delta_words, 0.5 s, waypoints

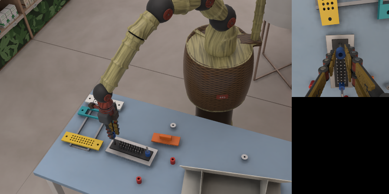R -265 1373 1078, 1 100 1, 40 -1 91, 22. Base. Camera 1489, -6 72 69, 100 8 0

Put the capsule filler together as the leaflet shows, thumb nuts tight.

R left 1 down 38 tipaway 0 close 6 B500500500
